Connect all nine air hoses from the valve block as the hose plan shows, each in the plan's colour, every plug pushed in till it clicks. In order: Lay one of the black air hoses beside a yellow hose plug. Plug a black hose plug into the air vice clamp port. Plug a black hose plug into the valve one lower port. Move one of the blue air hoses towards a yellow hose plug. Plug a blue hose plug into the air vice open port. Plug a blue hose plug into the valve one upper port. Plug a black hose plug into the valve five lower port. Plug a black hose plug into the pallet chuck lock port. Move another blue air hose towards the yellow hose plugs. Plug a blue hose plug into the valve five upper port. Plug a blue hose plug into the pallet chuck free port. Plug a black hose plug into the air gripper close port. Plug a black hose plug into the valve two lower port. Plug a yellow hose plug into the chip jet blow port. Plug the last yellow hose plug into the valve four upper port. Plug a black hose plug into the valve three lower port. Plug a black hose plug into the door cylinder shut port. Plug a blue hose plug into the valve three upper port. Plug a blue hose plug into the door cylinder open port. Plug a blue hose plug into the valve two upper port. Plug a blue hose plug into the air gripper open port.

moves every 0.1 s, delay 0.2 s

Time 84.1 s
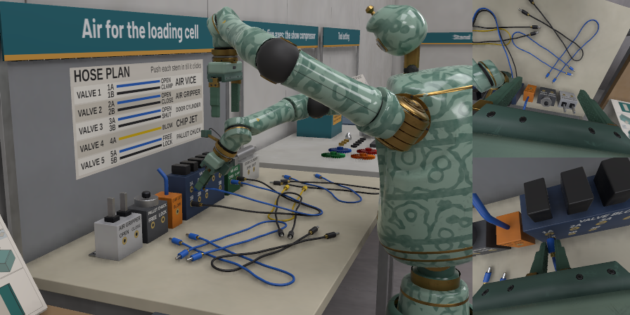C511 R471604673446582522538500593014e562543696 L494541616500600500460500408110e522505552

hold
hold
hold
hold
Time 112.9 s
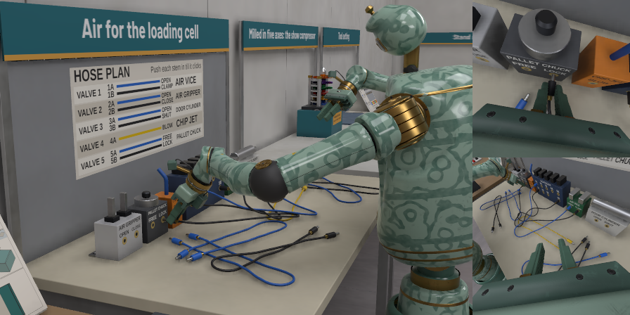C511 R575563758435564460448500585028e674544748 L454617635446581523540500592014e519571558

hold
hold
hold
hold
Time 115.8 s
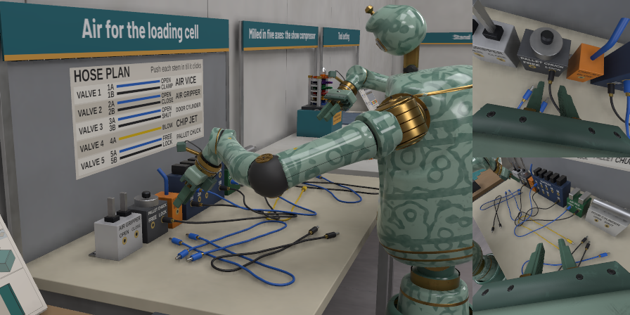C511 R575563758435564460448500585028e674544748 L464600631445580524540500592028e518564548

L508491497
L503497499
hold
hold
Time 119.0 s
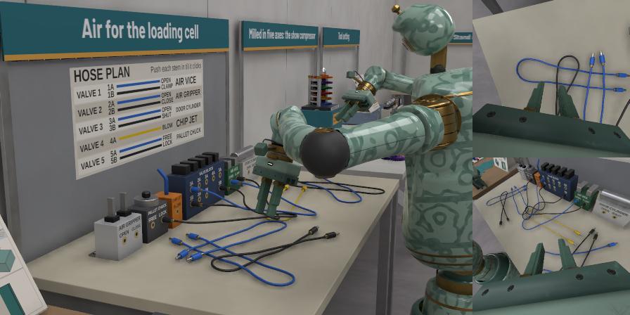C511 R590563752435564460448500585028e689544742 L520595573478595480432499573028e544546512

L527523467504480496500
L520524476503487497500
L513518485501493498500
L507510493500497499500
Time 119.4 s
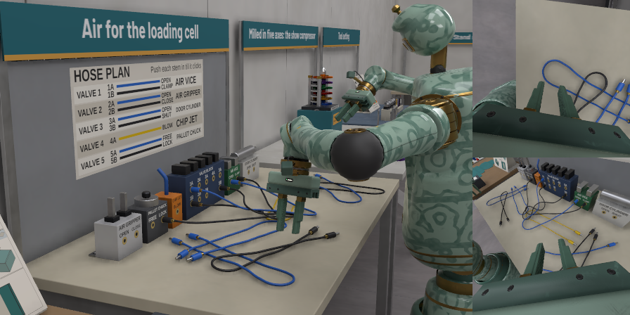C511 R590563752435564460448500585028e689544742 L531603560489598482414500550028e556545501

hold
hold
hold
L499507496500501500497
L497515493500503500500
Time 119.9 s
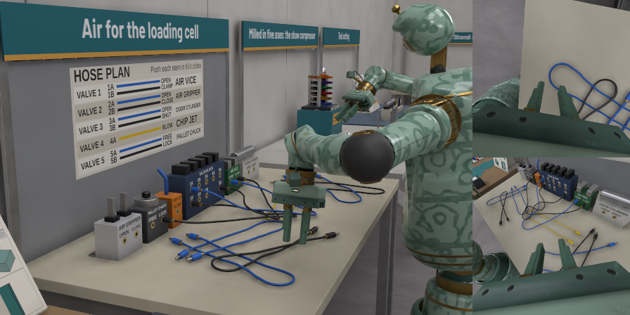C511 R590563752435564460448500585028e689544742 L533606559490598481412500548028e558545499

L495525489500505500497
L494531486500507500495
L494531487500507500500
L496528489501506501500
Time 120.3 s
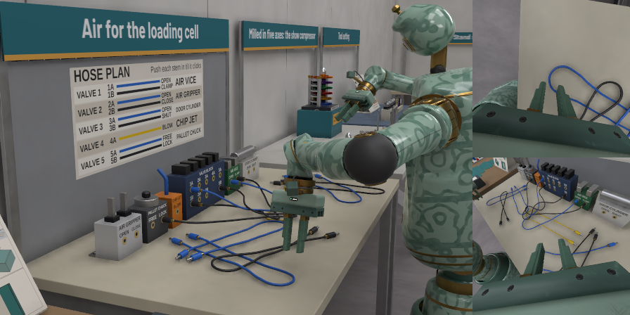C511 R590563752435564460448500585028e689544742 L531614555490598482415501552020e560547498

L498521494
L500515498
L500510500
L500508500500500500500
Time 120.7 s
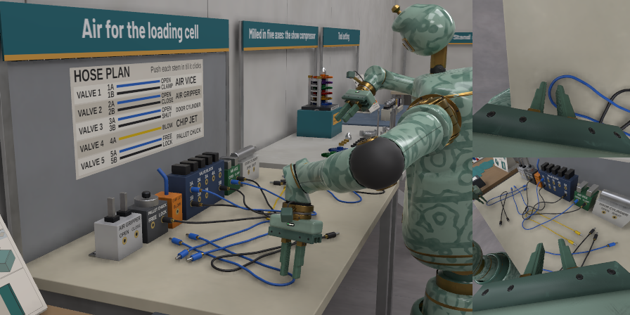C511 R590563752435564460448500585028e689544742 L529625552488598483418500558020e561548497

hold
hold
L501500500500500500480
hold
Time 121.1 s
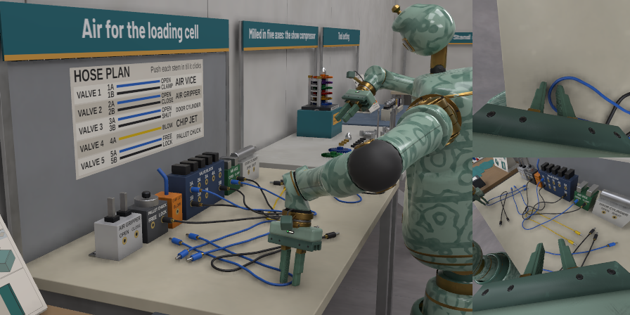C511 R590563752435564460448500585028e689544742 L529627552488598483418500558020e561549497

hold
hold
hold
hold
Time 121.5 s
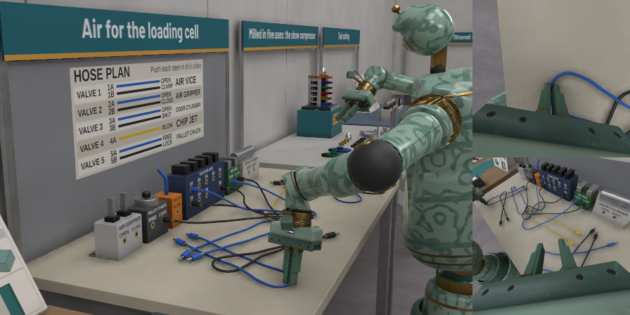C511 R590563752435564460448500585028e689544742 L530627552488598483418500558005e561549497

L500491500
L500480500
L499469500499501500500
L499463500498502501500
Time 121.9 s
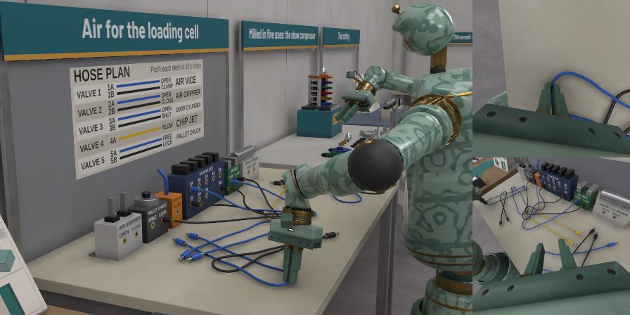C511 R590563752435564460448500585028e689544742 L530622552488598483419500558005e562548497

L497458501497504502500
L495455503496507503500
L494453504494511505500
L492451504492513507500
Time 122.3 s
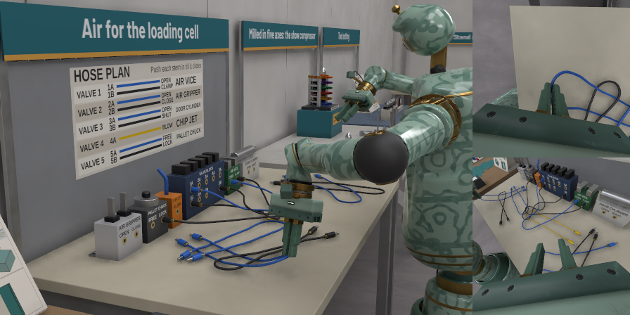C511 R590563752435564460448500585028e689544742 L528604553482596480424499565005e563544496

L491449505492513507500
L491448506493514508500
L491448506493514508500
L490448506493514509500
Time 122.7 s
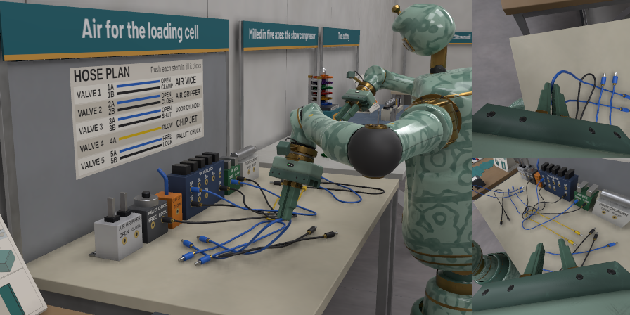C511 R590563752435564460448500585028e689544742 L525585554469592475436499577005e560542498

L490448506494514509500e491483508
Re500499501 L490448507494514510500e494479506
Re500499501 L491446507495514510500e497477505
Re500500501 L491448507496514510500e499478504
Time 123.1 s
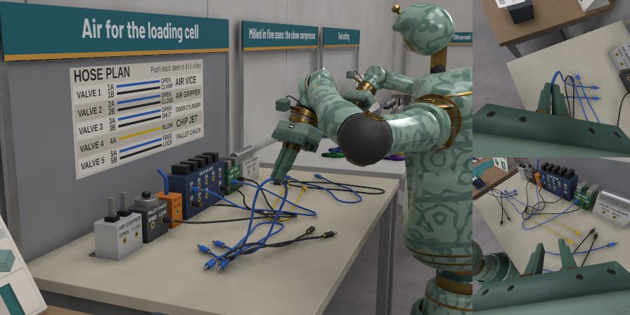C511 R590563752435564460448500585028e689544742 L521563557452584475454500589005e556535501

L491449507497514510500e503478503
L492451506497512509500e503479502
L494456505498509508500e504480502
L496461504499507506500e504482501
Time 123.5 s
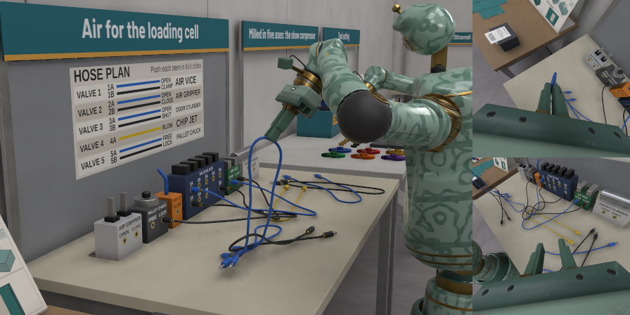C511 R590563752435564460448500585028e689545742 L517540560436575482473500596005e557526502

L498467502499505504500e504484501
L499471501500503503500e504485502
L499476501e503486503
L499479501500501501500
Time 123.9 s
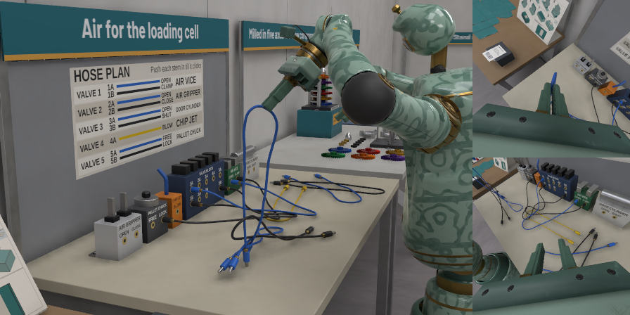C511 R590563752435564460448500585028e689545742 L516527561431571486480500598005e558519503

L500480500
L500480499
L500481499
L500481500
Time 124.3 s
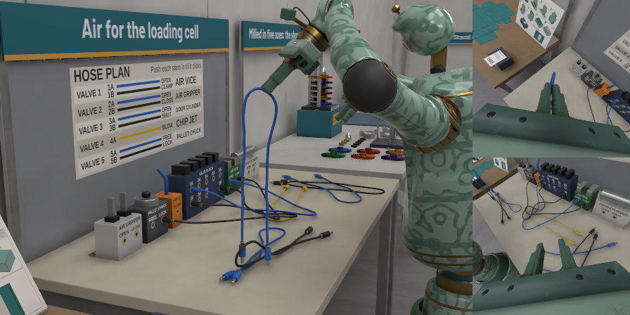C511 R590563752435564460448500585028e689545742 L516519561431571486480500598005e559514504

L501477500
L501474500
L500474500e507481506
L500477500
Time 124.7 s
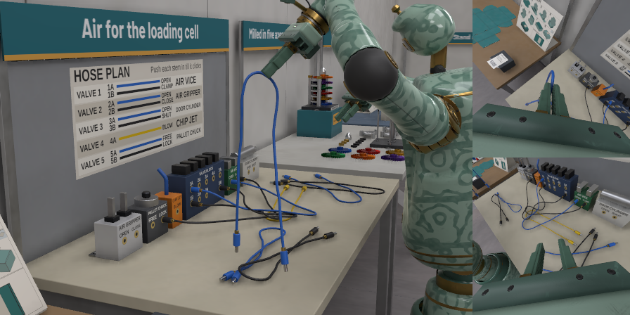C511 R590563752435564460448500585028e689545742 L516510561431571486480500598005e560508506

L501485500
hold
hold
hold
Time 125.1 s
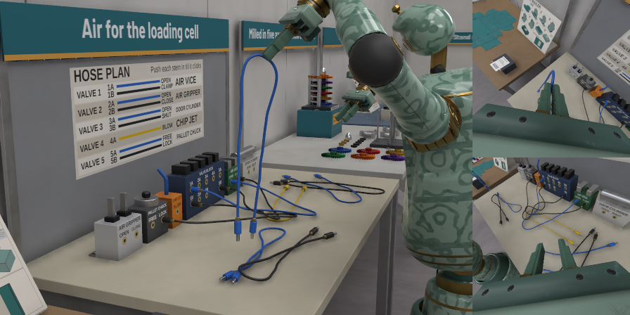C511 R590563752435564460448500585028e689545742 L516504561431571486480500598005e562504508

hold
hold
hold
hold
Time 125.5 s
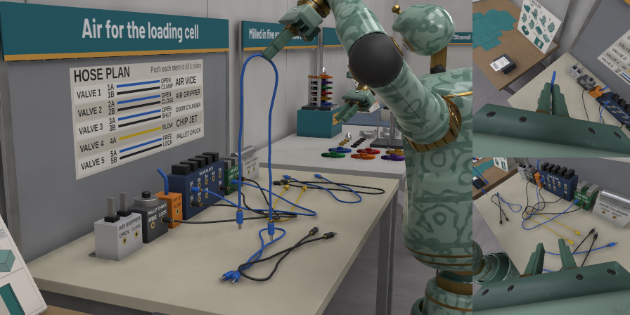C511 R590563752435564460448500585028e689545742 L516504561431571486480500598005e562504508

hold
hold
hold
hold
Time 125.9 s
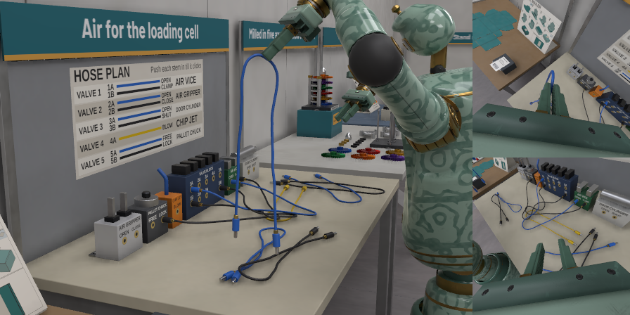C511 R590563752435564460448500585028e689545742 L516504561431571486480500598005e562504508

hold
hold
hold
hold
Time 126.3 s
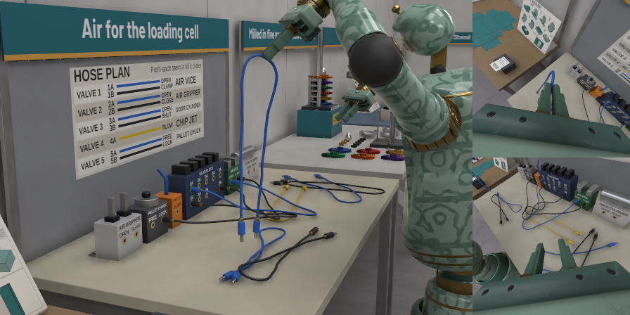C511 R590563752435564460448500585028e689545742 L516504561431571486480500598005e562504508

hold
L494502508500502498500
L488505517500505496500
L479509529501510494500
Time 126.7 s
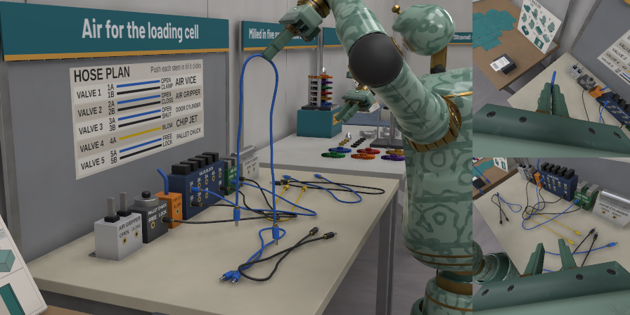C511 R590563752435564460448500585028e689545742 L515504562431571487481500598005e561504508

L474512538501513492500
L471513543501514491500e474504528
L470513545501515492500e475504531
L470513546500516492500
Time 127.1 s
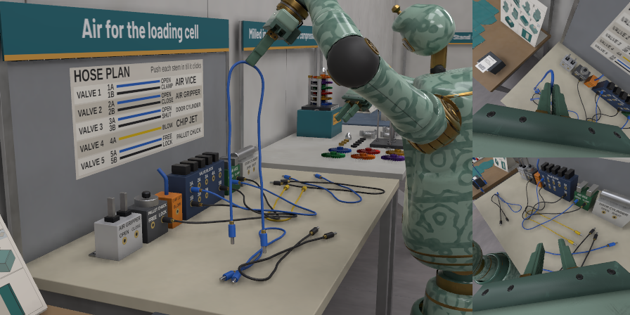C511 R590563752435564460448500585028e689545742 L504509576439579498497501600005e550505518

L469514545499515491500
L469514545499515491500
L472515544499515492500
L483519538499512494500
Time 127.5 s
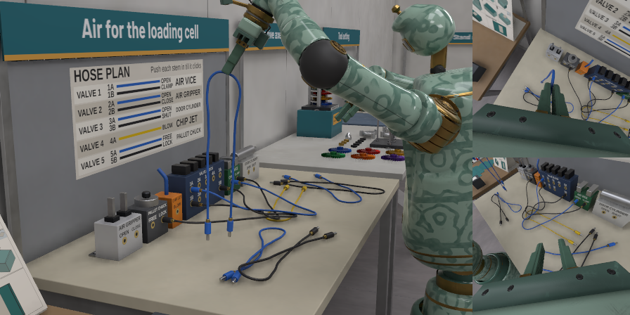C511 R590563752435564460448500585028e689545742 L491515595452587509519501598005e540507534

L495523530499508496500
L505524520
L510523512
L513523509
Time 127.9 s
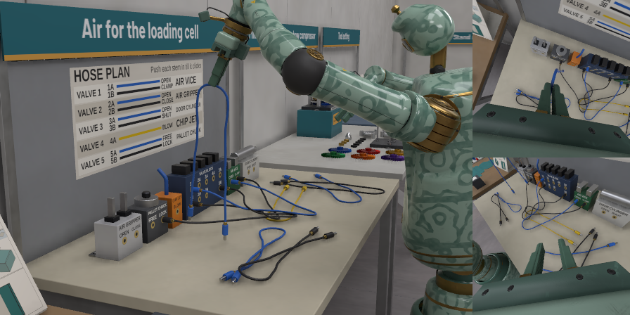C511 R590563752435564460448500585028e689545742 L488525609459590513531500595005e534512545

L514523509
L517526512500501499500
L520527514
L525529518500500498500e494512506
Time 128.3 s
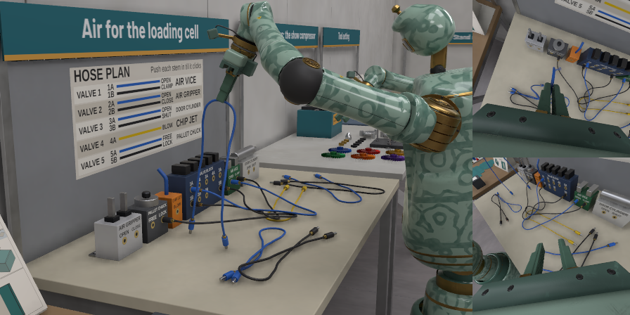C511 R590563752435564460448500585028e689545742 L493534613459590513531500595005e533516543

L529530522
L531532525499500498500
L532531525499501498500
L532532525499500498500
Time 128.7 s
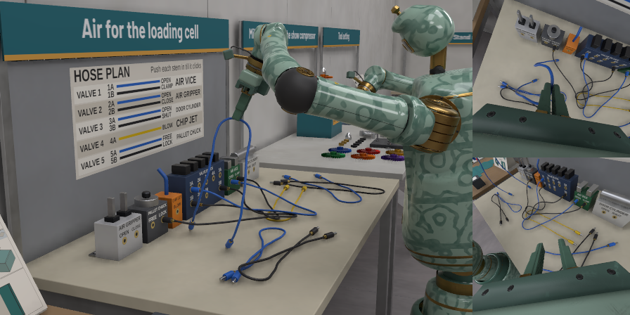C511 R590563752435564460448500585028e689545742 L505549624462591512531501595005e531521547

L533532525500500498500
L532532525500500497500
L532532525
L532532525500501498500
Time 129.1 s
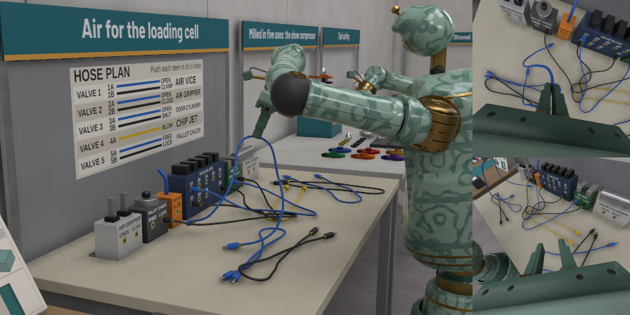C511 R590563752435564460448500585028e689545742 L519563634464593511531500595005e529524556

L532533524499501498500
L531534523499500498500
L530534523500500498500
L530535524500500498500
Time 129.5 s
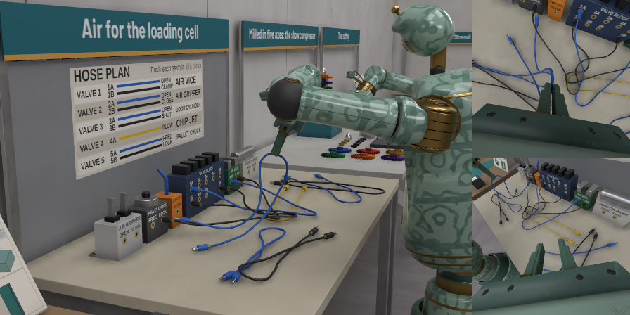C511 R590563752435564460448500585028e689545742 L531577645467594510531501595005e528528568

L530535524500500498500
L529535523500500498500e507525532
L529536522500501498500
L528537522500501498500
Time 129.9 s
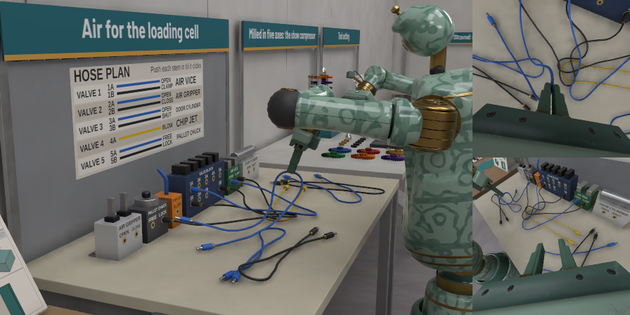C511 R590563752435564460448500585028e689545742 L542591654469595509531501595005e530536582

L527537522500500498500
L527538522500500498500
L528538521500500498500
L527537520500500498500
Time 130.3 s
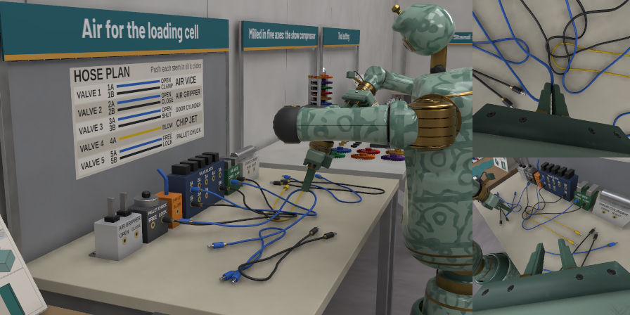C511 R590563752435564460448500585028e689545742 L553607664472596509531501595005e535547595

L526535520500500498500
L521528517
L515520511500500499500
L507510505
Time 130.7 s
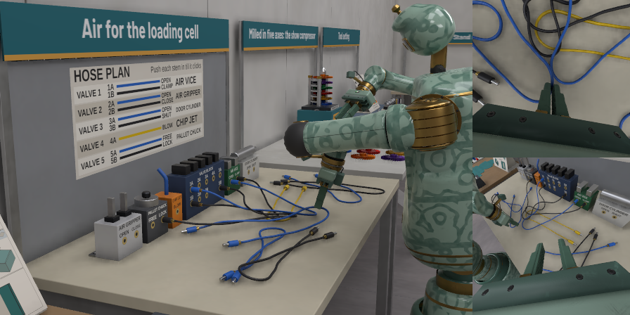C511 R590563752435564460448500585028e689545742 L565622673475596508531501595005e543557605

L502503502
L500500500
hold
hold
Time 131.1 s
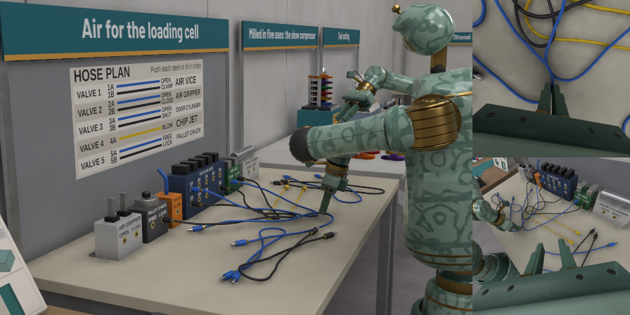C511 R590563752435564460448500585028e689545742 L566624674475597508531500595005e545559607

hold
hold
L500499499
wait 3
L500500500500500500523
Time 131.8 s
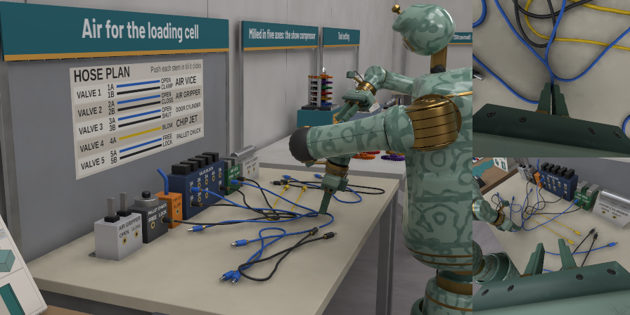C511 R590563752435564460448500585028e689545742 L566624674475597508531500595005e544559607

hold
hold
hold
L501496499
L501491499
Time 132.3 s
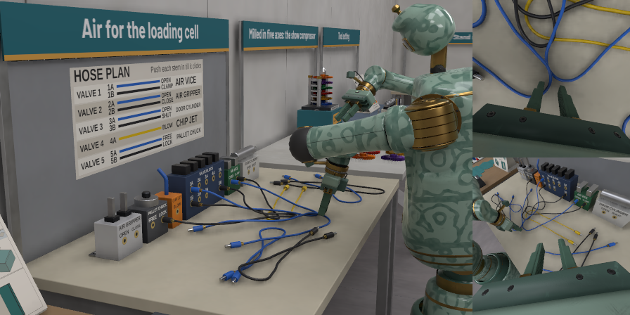C511 R590563752435564460448500585028e689545742 L566624674475597508531500595028e544559607

L500486500
L500482500
L500476500
L500467500
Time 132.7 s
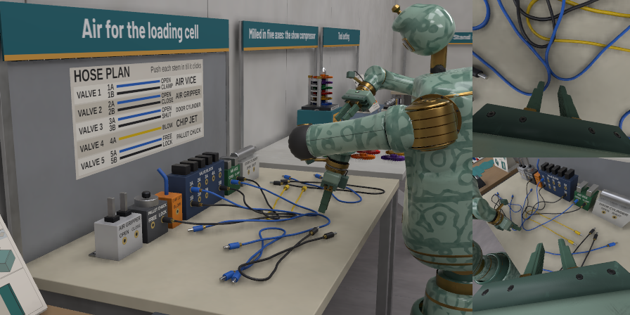C511 R590563752435564460448500585028e689545742 L566620674475596508531500595028e544556607

L500461500
L500458500
L500463500
L500472500
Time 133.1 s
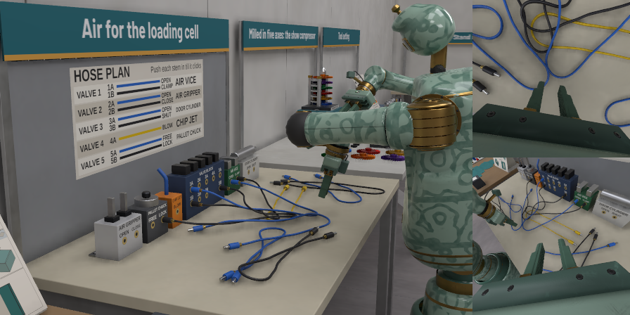C511 R590563752435564460448500585028e689545742 L566606674475596508531500595028e542544607

L501483500
hold
L500498500
hold
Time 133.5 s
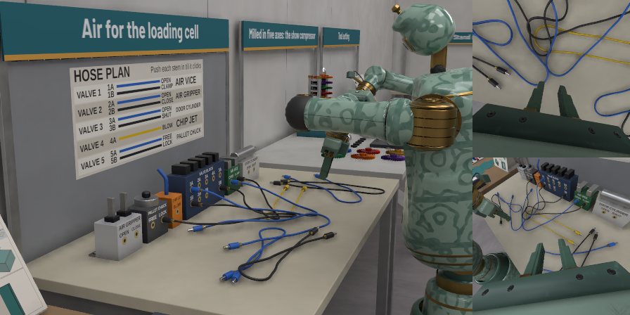C511 R590563752435564460448500585028e689545742 L566596674475596508531500595028e542538607

hold
B501503500
B505510500
B512521500
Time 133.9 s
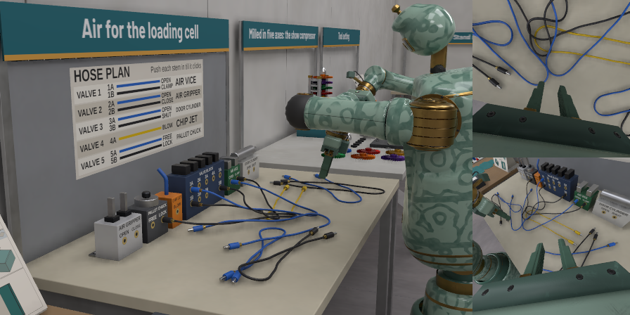C511 R590563752435564460448500585028e689545741 L566596674475597508531501595028e542538607

B518531500
L498500498501500499500 B522539499
L499500498 B523542499
B524543500
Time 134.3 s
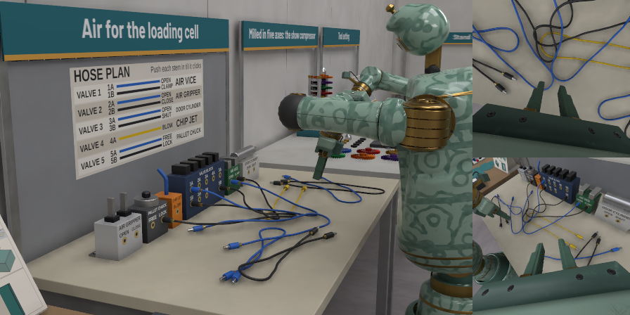C511 R579563743435564460448500585028e678545733 L554596665475597508531500595028e531538598

B523541500
B519535500
B514526500
B508515500
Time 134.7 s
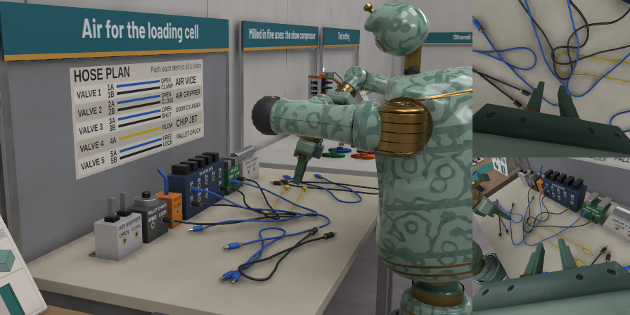C511 R565563733435565460448500585028e663545721 L540596654476597508531500595028e515539587

hold
hold
hold
hold
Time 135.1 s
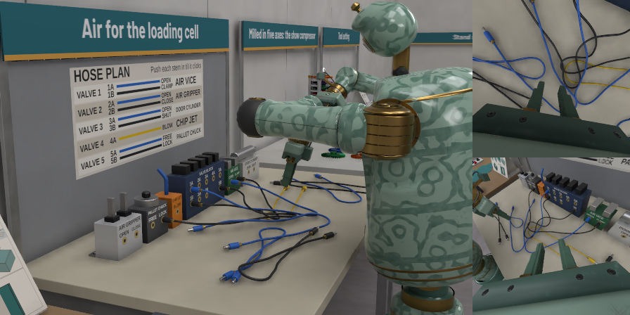C511 R561563729435564460448500585028e660545719 L536596651476597508532500595028e512539584

hold
hold
hold
R494502493 L494498493
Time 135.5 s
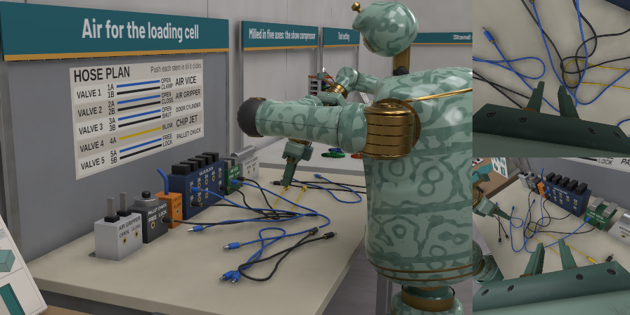C511 R561563729435564460448500585028e660545718 L536596651476597508531500595028e512539584

R487505485501501499500 L486496485500501501500
R477509476501503498500 L476494475501502501500
R471512469501504498500 L469492468501502502500
R467513464501504498500 L465491463501502502500
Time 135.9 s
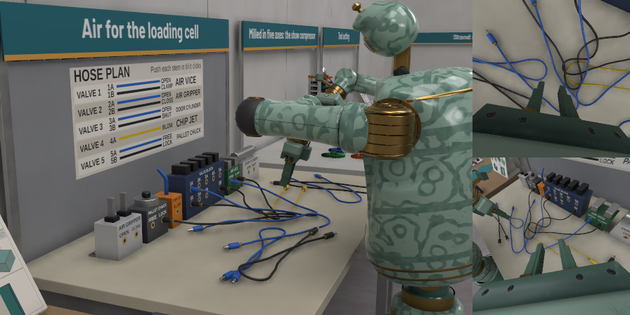C511 R557565725435565461449500586028e658544719 L532595647475596509532500595028e508538577

R466514463501504498500 L464491461500502502500
R466515463501504498500 L463492461500502502500
R465515463501503498500 L462491461500503502500e487504450
R465514463501503498500 L463491460500503502500e490506448
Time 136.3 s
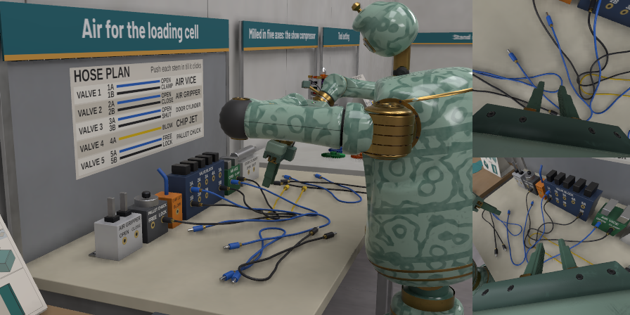C511 R543571710435568466454500589028e650540723 L518591631472595511535499593028e500537557

R465514462501504498500 L463491460500502502500e494505449
R465515462501504497500e455486509 L463491461500502502500
R465515463502504497500e448485505 L463491461500502502500
R465514463502504498500e447487502 L462492460500502502500
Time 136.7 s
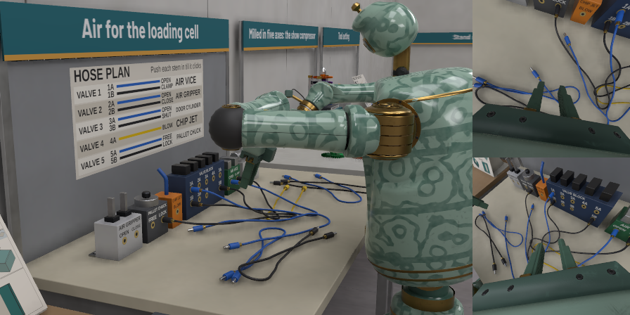C511 R529577694436571470458500591028e632536727 L503587615470595513539499592028e498539535

R465514462501504498500e444492498 L463491460500502503500
R465515463501504498500e442493493 L464491461501502502500
R465514463501504498500 L463490462501503502500
R465514463501504498500 L463491460501503502500
